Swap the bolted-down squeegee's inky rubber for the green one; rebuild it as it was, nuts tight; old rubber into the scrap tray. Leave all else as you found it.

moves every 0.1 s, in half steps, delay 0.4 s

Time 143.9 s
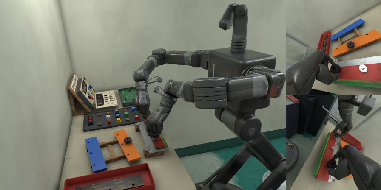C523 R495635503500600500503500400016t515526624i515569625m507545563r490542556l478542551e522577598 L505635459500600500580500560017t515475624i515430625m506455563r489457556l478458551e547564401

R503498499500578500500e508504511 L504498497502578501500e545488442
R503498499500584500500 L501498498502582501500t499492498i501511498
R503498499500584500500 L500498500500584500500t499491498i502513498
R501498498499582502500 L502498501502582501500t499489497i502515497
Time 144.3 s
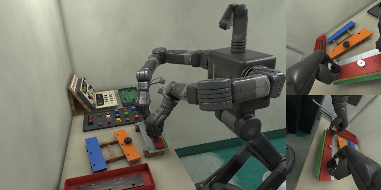C523 R496636503500600501481501402016t514526624i515569625m507545563r490542556l478542551e523576599 L505636459500600500592500540017t516474624i515429625m506455563r489457556l478458551e549564397

R500498500499556502500 L503496499502556501500t500487497i503516496
R500498500499528502500 Lt500485496i502518495
Lt500485496i503519495
R502498501
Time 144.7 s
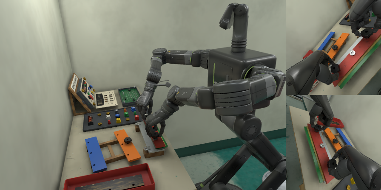C523 R496636503501600501433501426016t514527624i515570625m507545563r490542556l478542551e523577599 L504636458501600500599499486016t516474624i515430625m506455563r489457556l478458551e558562387

hold
Rt501509498i501491498 L504498502500500500500t500492498i501511498
R502498501500502500500t500501500i500499500 Lt500499500i499501500
Rt500499500i500501500 L504498502500502500500t500501500i499499500
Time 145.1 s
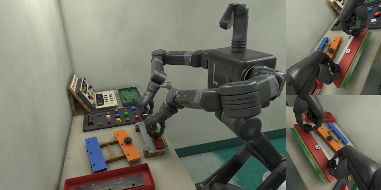C523 R496636503500600500420500440016t515526624i515569625m507545563r490542556l478542551e522578597 L504636458500600500595500469015t515473624i515430625m506455563r489457556l478458551e562562383

R502498501500504500500t500499500i500501500 L503498499500504500500t500502500i500499500
R504498513500502500500t500498500i500502500 L514498503500502500500t500502500i500499500e502492501
R513498538500498500500t500498500i500502500 L538498512500498500500t500503500i500498500
R524500555t500492500i500506500m500499504r500498502l500499501 L560498514500496500500t500507500i501495499m500501504r500501502l500501501
